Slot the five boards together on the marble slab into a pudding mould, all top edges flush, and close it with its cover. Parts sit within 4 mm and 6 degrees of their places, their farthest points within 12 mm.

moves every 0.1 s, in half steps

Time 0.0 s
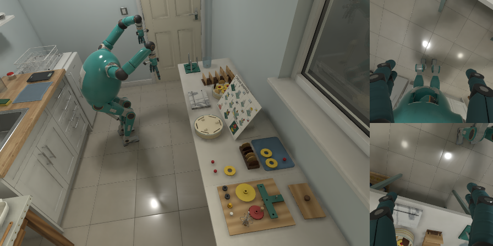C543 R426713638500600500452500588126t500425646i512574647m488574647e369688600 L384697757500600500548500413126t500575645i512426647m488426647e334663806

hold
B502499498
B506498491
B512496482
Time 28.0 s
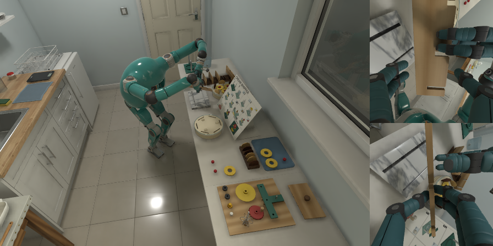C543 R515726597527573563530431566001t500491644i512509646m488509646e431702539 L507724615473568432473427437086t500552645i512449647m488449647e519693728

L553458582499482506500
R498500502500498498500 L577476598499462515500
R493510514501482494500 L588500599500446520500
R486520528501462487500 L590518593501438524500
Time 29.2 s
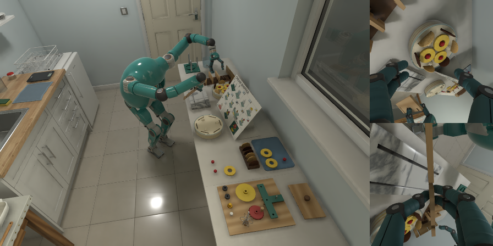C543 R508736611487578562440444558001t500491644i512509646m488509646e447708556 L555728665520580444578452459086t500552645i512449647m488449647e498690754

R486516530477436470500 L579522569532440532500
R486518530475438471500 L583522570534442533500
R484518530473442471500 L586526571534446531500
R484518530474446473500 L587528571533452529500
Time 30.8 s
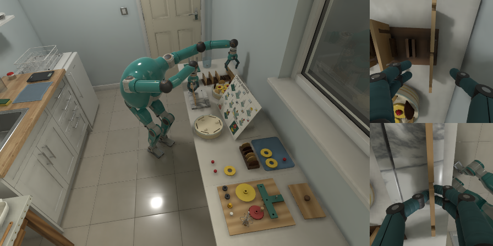C543 R501751625495600504401496488001t500491644i512509646m488509646e453702569 L592744699500600500598500520067t500541645i512457647m488457647e523700723

R502510500 L500504500i500512500m500512500
R500508500t500528483m500476487 L500504500t500495500i500512500m500512500
R498506498 L500504500t500489500i500512500m500512500
R496504499 L500504500t500489500i500511500m500511500
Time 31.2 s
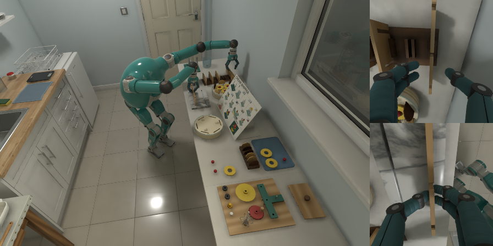C543 R501752625496600504401497488001t500491644i512509646m488509646e453703569 L592745699500600500598500520048t500534645i512470647m488469647e523700723

R495504497 L500504498t500490500i500506500m500506500
R497504497 L500506498t500495500i500504500m500505500
R501506496498502500500 Li500503499m500503499
R503508497 L500504502t500499500i500501500m500502500
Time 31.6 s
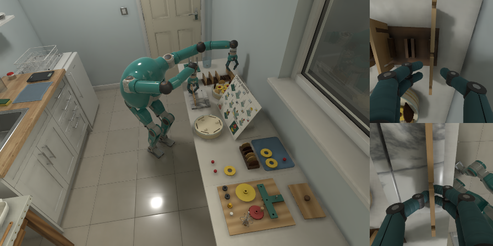C543 R500753624496600504401496488001t500491644i512509646m488509646e452703568 L592746699500600500598500520032t500525645i512476647m488476647e523701723

R502508500498500500500 L500504502t500499500
R500510500496500499500 L500504500
R500512500494500499500 L500504498
R500512502494500499500
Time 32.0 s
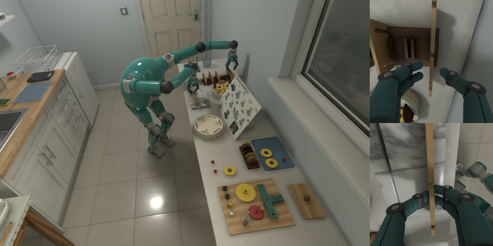C543 R500755625496600501401496488001t500491644i512509646m488509646e453704569 L592747699500600500598500520030t500524645i512476647m488477647e523701723

R500512502494500499500 L500504500
R500510502494500499500
hold
hold
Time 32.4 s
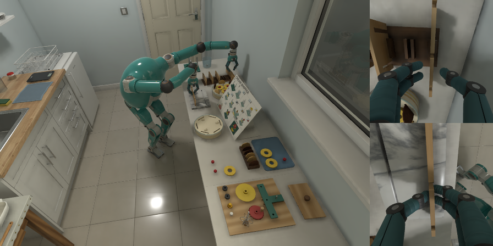C543 R500757625497600497401496489001t500491644i512509646m488509646e454704571 L592747699500600500598500520030t500524645i512476647m488477647e523701724

R500500500t500524486i500480490m500479489 L502512502t500498500i500503500m500503500
Rt500511495i500491496m500491496 L502524502500498500500t500495500i500505500m500506500
R500498500t500499500i500501500m500501500 L500534502i500505500
R500496500t500498500i500502500m500502500 L500540502t500496500i500505500m500506500
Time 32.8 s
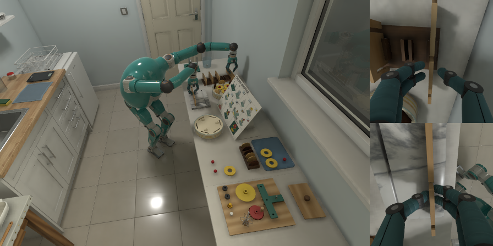C543 R500757625496600497401496489004t500489644i512510646m488510646e454703571 L592752699500600500598500521022t500520645i512480647m488482647e523703724

Rt500497500i500503500m500503500 L500532500t500496500i500505500m500506500
R500496500t500497500i500503500m500503500 L500522498t500496500i500505500m500506500
Rt500490500i500510500m500510500 Lt500496500i500506500m500506500
Rm500510500 Lt500496500i500506500m500506500
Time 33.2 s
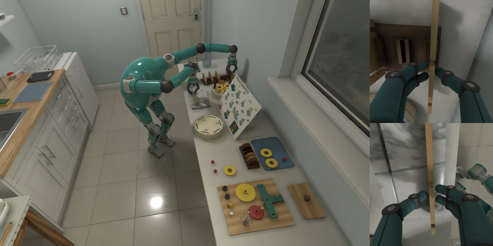C543 R500756625497600497401496489018t500482645i512517646m488517646e454703571 L592757699500600500598500521010t500515645i512487647m488489647e523704725

Rt500492500i500507500 L500500500t500496501i500506500m500506500
Rt500496501i500504501 Lt500496500i500506499m500506499
R500498500 Lt500501500i500506500m500501499
R500484502 Lt500493497i500505498m500507497
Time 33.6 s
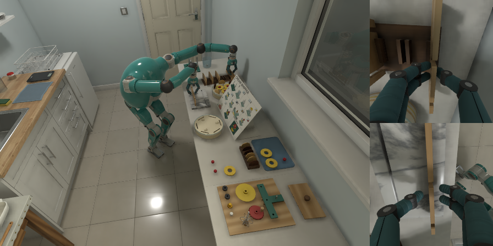C543 R500755625496600497401496489029t500476645i512523647m488522646e454703571 L592757699500600500598500521006t500515646i512492647m488492647e523704725

R498464500500502500500 Lt500480490i500513493m500516492
R487438495500512500500 Lt500469482i500521488m500523488
R471418488498526498500 L500496500t500468480i500523487m500525486
R448408479498548498500 L500480500m500526486
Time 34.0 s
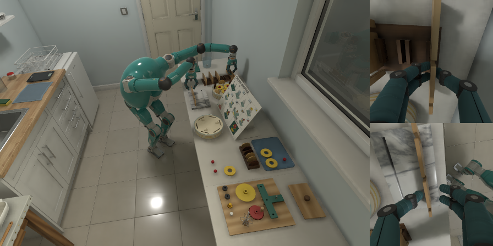C543 R497743624497600497400497498029t500476646i512523647m488522646e452696570 L592757699500600500598500521002t500511645i512493646m488493647e523704725

R428404473498566498500e455428455 L500460498i500524487
R417404469500576498500e436404451 L494434493
R413408468500582498500e428410453 L486414483i500524486
R413410466500582498500e427426457 L467406460498502500500
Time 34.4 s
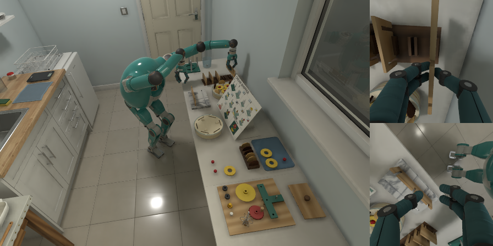C543 R480722618499600499414500551029t500476646i512523647m488522646e439678559 L591744698500600500598500521001t500511644i512492646m488493647e523700724

R413416466500576500500e423436460 L444412435498504502500
R420424471500562500500 L428432416
R433438474500544500500 L417458404498502502500
R451460480500528500500 L411478397497504503500
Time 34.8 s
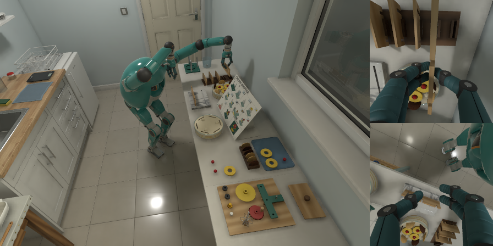C543 R463706612501600500446501584029t500476646i512523647m488522646e423666552 L576729680499600499598501518001t500511644i512492646m488493647e521695724

R468480487500514500500 L411492395e503494487
R484492493500506502500 L410498391497504503500e507492476
L408500391
L409502393497504505500
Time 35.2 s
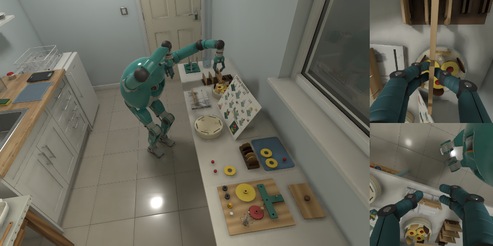C543 R458703610500600500452500588029t500476646i512523647m488522646e419664550 L554728654498600498599502515001t500511644i512492646m488493647e523694719

L411504393497504505500
R500500500 L409510393497504503500
L409520395
L414536400497502503500e511508432
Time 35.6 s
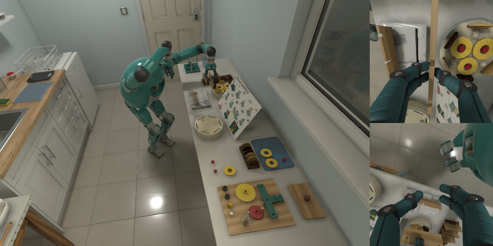C543 R458703610500600500452500588029t500476646i512523647m488522646e420664550 L534731631497600496599504513001t500511644i512492646m488493647e526695705

L423554411497502503500e509514439
L443570439498502502500t500471482m500526485e508524453
L467574464e506528474
L486560485
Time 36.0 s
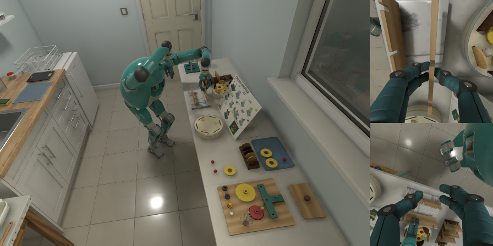C543 R458703610500600500452500588029t500476646i512523647m488522646e420664550 L524746619496600496599505512001t500511644i512492646m488493647e528699695

L497540495
L500518500
hold
hold
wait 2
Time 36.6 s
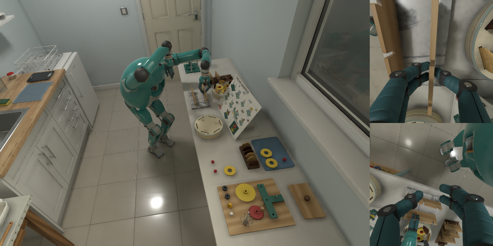C543 R458703610500600500452500588029t500476646i512523647m488522646e420664550 L523749619496600495599505512001t500511644i512492646m488493647e529702695

L500502500498500500500
L500508502
L500510502498500502500
L500510502498500502500
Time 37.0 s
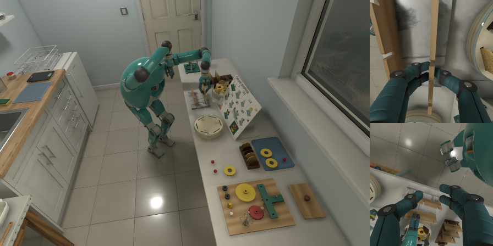C543 R458703610500600500452500588029t500476646i512523647m488522646e420664550 L523751619495600494599506512001t500511644i512492646m488493647e529702696

L500510500
L498508500
hold
L496502501
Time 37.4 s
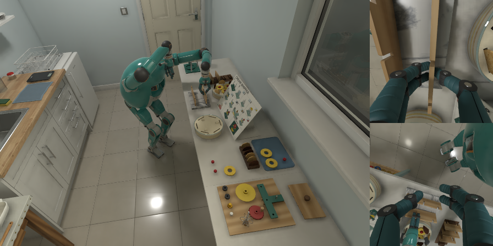C543 R458703610500600500452500588029t500476646i512523647m488522646e420664550 L523752619494600494599506512001t500511644i512492646m488493647e529703696

L496504501
L497506503
L501508504
L503508503
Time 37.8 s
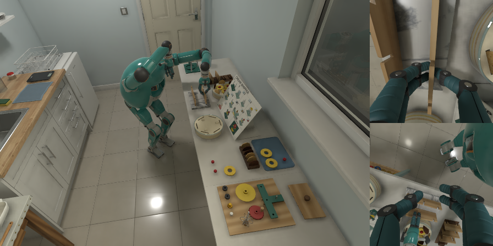C543 R458703610500600500452500588029t500476646i512523647m488522646e420664550 L523754620495600494599506512001t500511644i512492646m488493647e529704697

L502510502502500502500t500471483i500525485
L500512500506500501500
L500512498508500500500
L500512498508500500500
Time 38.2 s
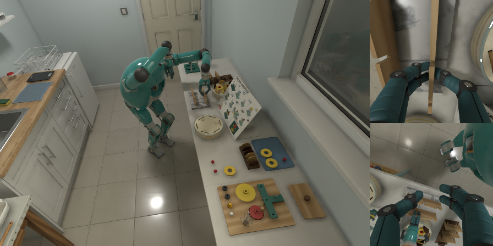C543 R458703610500600500452500588029t500476646i512523647m488522646e420664550 L523756619494600497599506512001t500511645i512492646m488493647e529705695

L499510496506500501500
L500508498504500501500
hold
hold
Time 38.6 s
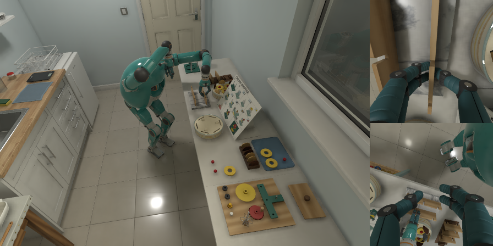C543 R458703610500600500452500588029t500476646i512523647m488522646e420664550 L523757619494600500599506512001t500511645i512492646m488493647e529705692

hold
L500500500t500482491i500516492m500517492
Lt500497499i500503499m500503499
L500498500t500501500i500499500m500499500
L500494500t500502500i500498500m500498500
L500476500t500503500i500497500m500497500
L501458504t500506499i500492499m500492499
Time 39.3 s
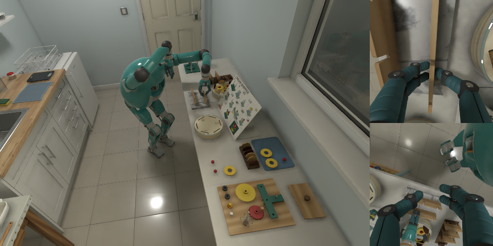C543 R458703610500600500452500588029t500476646i512523647m488522646e420664550 L523755619493600500599506512008t500514645i512490647m488490647e529704692

L505450521t500512500i500487500m500487499
L506454546500498500500t500508501i500489500
L510468584500498498500t500504501m500493500
L515484615502498498500
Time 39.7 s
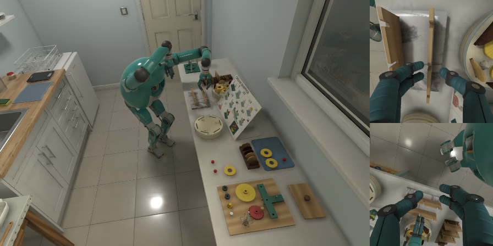C543 R458703610500600500452500588029t500476646i512523647m488522646e420664550 L524746629494600500599506513029t500524646i512478647m488478646e528700702

L519496633502496498500e469482630
L523502638501494496500e454478633
L529504639501494496500
R500500500 L537504637502496498500
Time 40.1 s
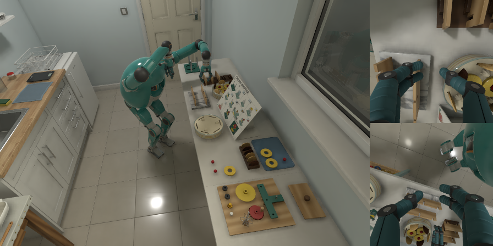C543 R458703610500600500452500588029t500476646i512523647m488522646e420664550 L529746659497600500599503517030t500524646i512477647m488477646e518696731

L547504635502496498500
L551506630501496496500
L550508616
L542510597502498498500
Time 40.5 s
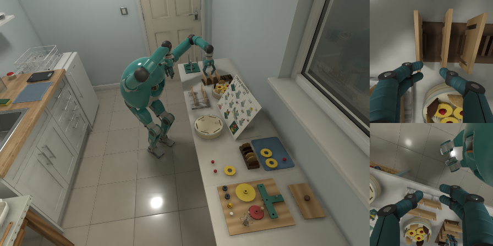C543 R458703610500600500452500588029t500476646i512523647m488522646e420664550 L539747687499600499598501519030t500524646i512477647m488477646e502691751

L529516567
L518520537
L507514515
hold
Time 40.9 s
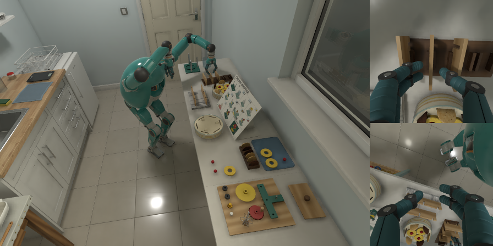C543 R458703610500600500452500588029t500476646i512523647m488522646e420664550 L544750697500600500598500520030t500524646i512477647m488477646e497690754

hold
hold
L502512498500498500500t500494500i500505500m500505500
L502524498500496500500
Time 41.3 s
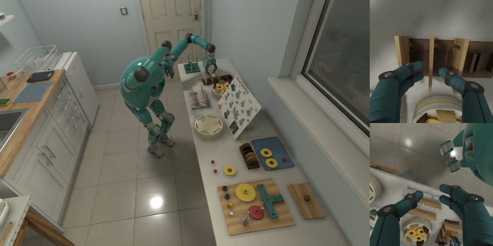C543 R458703610500600500452500588029t500476646i512523647m488522646e420664550 L544751697500600500598500521028t500522646i512478647m488478646e497690754

L500536500t500494500i500505500
L500542500t500494500i500505500m500505500
L500534500t500494500i500505500m500505500
L500522500t500494500i500505500m500505500
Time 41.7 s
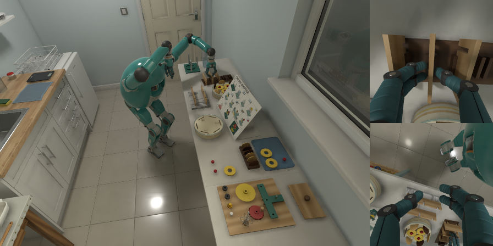C543 R458703610500600500452500588029t500476646i512523647m488522646e420664550 L544759696500600500598500522013t500514646i512484647m488484646e498690754

Lt500494500i500505500m500505500
Lt500494500i500505500m500505500
L500500500t500497500i500505500m500505500
Lt500493497i500505498m500505498
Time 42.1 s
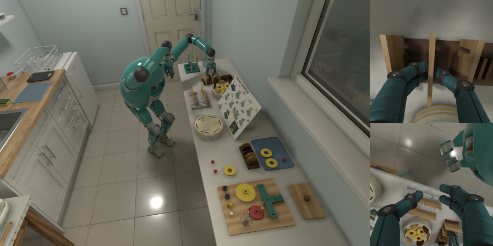C543 R458703610500600500452500588029t500476646i512523647m488522646e420664550 L544760697500600500598500522005t500510647i512488647m488488647e498690754

Lt500481489i500514493m500514493
Lt500471481i500522488m500522488
L500496500t500469479i500525487m500524487
L500480500i500525487m500525487e499506504
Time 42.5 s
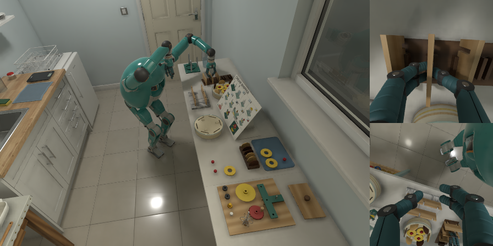C543 R458703610500600500452500588029t500476646i512523647m488522646e420664550 L544760697500600500598500522002t500508645i512489646m488489646e498690754

L499458494500502500500
L490436475500516500500
L477424452502534502500
L462428414502556502500
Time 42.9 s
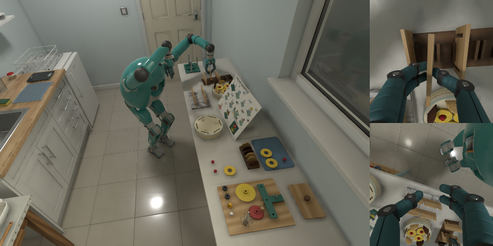C543 R458703610500600500452500588029t500476646i512523647m488522646e420664550 L540746689500600501600500504001t500508645i512489646m488489646e500691752

L450442384502574502500
L445460373502586502500
L445474373503592503500
L445482373501594504500
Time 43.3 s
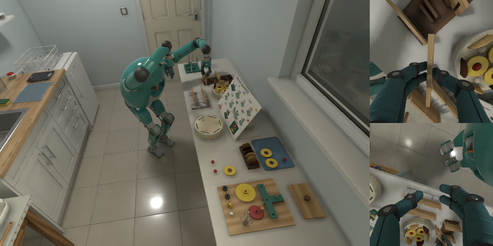C543 R458703610500600500452500588029t500476646i512523647m488522646e420664550 L530738665500600503586502449001t500508645i512489646m488489646e516694735

L443488373501592504500e557506379
L440492370501588504500
L440494370501582504500
L448502385501564504500
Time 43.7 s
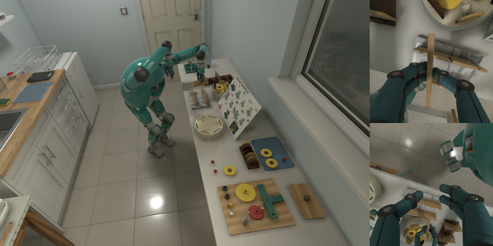C543 R458703610500600500452500588029t500476646i512523647m488522646e420664550 L518736637500600505535505406001t500507645i512489646m488489646e527696705

L457510407501542504500e504492401
L473520444500524502500e498488445
L488522476498510500500e500500480
L496516493e501506494
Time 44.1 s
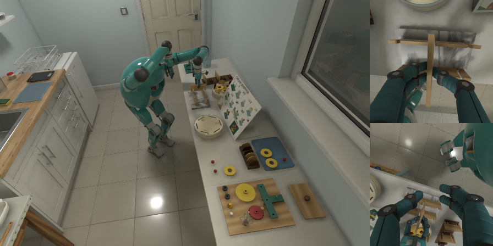C543 R458703610500600500452500588029t500476646i512523647m488522646e420664550 L511739623499600505513506401001t500507645i512489646m488489646e527696691

L500506498e500502502
hold
hold
L502506500502500500500t500471481
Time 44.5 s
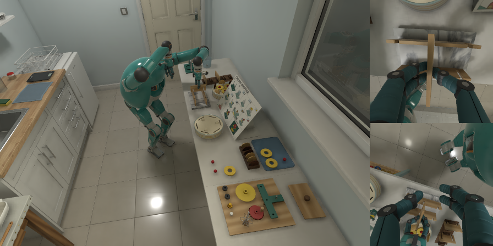C543 R458703610500600500452500588029t500476646i512523647m488522646e420664550 L511740623499600505514505401001t500507645i512489646m488489646e527696691

L502510498502498500500
L502512498502498500500
L500512500
L500516500
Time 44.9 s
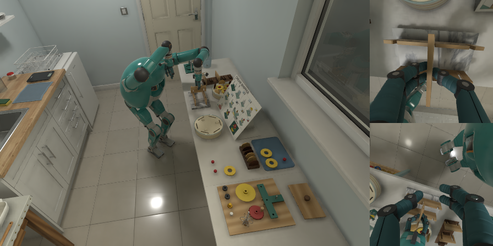C543 R458703610500600500452500588029t500476646i512523647m488522646e420664550 L512743623499600507514507401001t500508645i512489646m488489646e528697690

L500522500
L500530500
L500536500
L500540500
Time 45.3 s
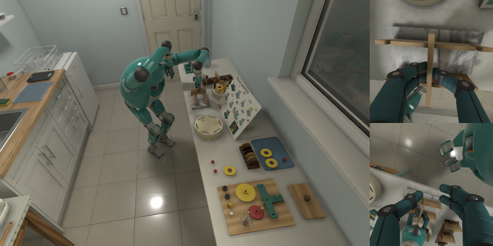C543 R458703610500600500452500588029t500476646i512523647m488522646e420664550 L511748623499600507514507401001t500507645i512489646m488489646e528700690

L502542502
L502540502
L502536500
L502530500
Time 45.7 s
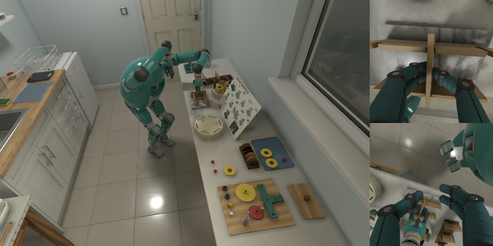C543 R458703610500600500452500588029t500476646i512523647m488522646e420664550 L511756622499600506514506401001t500507645i512489646m488489646e529703691

L502524502
L502516502
hold
Lt500472482i500526486m500526486
hold
Lt500478487i500520490m500520490
L500506502t500492496i500507497m500507497
L500504502t500501500i500499500m500499500
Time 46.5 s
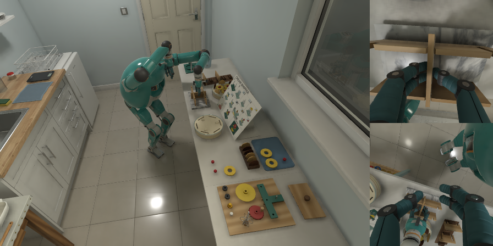C543 R458703610500600500452500588029t500476646i512523647m488522646e420664550 L512757623499600506514506401002t500508645i512489646m488489646e529704691

L502500500t500502500i500498500m500498500
L502494500t500503500i500497500m500497500
L500476500t500503500i500496500m500496500
L503460503500502500500t500513500i500489500m500489500
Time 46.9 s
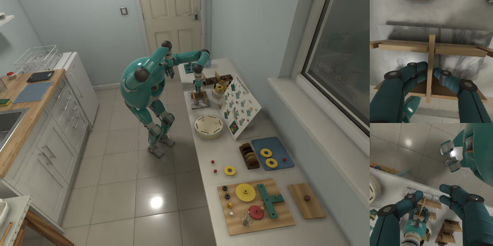C543 R458703610500600500452500588029t500476646i512523647m488522646e420664550 L512754623499600507514507401011t500513645i512484646m488484646e529703691

L512452516500508500500i500492500m500492500
L522454534500514500500
L541464565500528502500i500498500e494478567
L559478589500544502500
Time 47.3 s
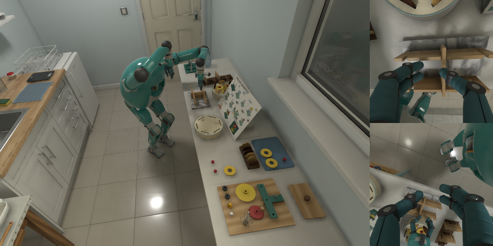C543 R458703610500600500452500588029t500476646i512523647m488522646e420664550 L519745633500600506498506400029t500524645i512477646m488478646e528699699

L569490608498558502500
L570496613498568502500
L570498611498574502500
L570500611498578502500
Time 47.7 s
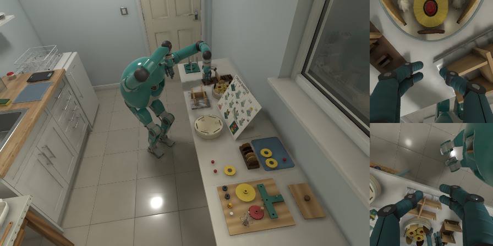C543 R458703610500600500452500588029t500476646i512523647m488522646e420664550 L534744657500600504449504414029t500524645i512477647m488477646e522698724

L569502610498578502500
L568502610498578502500
L570504611498574502500
L572506611498566500500
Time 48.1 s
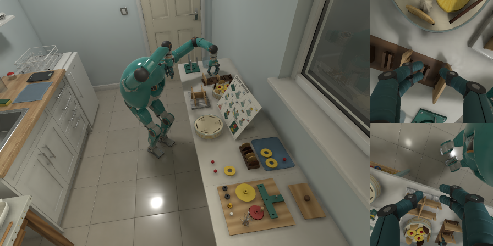C543 R458703610500600500452500588029t500476646i512523647m488522646e420664550 L547745679500600502414501449029t500524645i512477647m488477646e511695742

L566512602498554500500
L554516586498540500500
L538520559500526500500
L521524532500514500500
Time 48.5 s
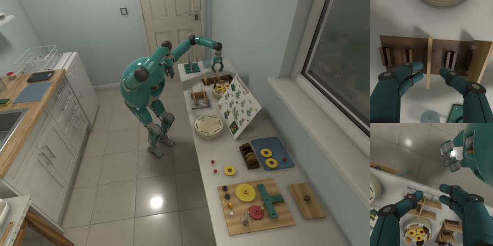C543 R458703610500600500452500588029t500476646i512523647m488522646e420664550 L559749698500600500402500479029t500524645i512477647m488477646e505693748

L509518512500506500500
hold
hold
hold
L500512498t500496500i500505500m500504500
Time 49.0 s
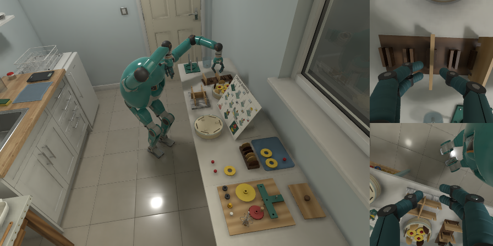C543 R458703610500600500452500588029t500476646i512523647m488522646e420664550 L560750699500600500402500480029t500524645i512477647m488477646e505693748

L500524498500498500500
L500536500t500496500i500505500m500504500
L500540500t500496500i500505500m500504500
L498534500t500496500i500505500m500504500
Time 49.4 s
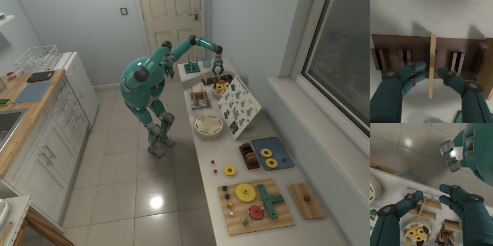C543 R458703610500600500452500588029t500476646i512523647m488522646e420664550 L560757699500600500402500479020t500519645i512483647m488482646e505693748

L498522500t500496500i500505500m500504500
L500510500t500496500i500505500m500504500
Lt500496500i500505500m500504500
Lt500496500i500505500m500505500
